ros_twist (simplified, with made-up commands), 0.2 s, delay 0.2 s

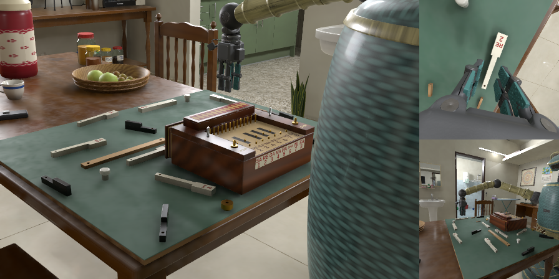R 900 -534 80, 0 0 -100, 5 -100 0, 34. Base. Camera -169 682 508, 64 -68 -36, -72 -70 3

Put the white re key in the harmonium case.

twist: {linear: {x: 0.001, y: -0.002, z: 0.004}, angular: {x: 0.00, y: 0.00, z: 0.00}}
gripper: {position: 0.034}
cmd_vel: {linear: {x: 0.000, y: 0.000}, angular: {z: 0.00}}
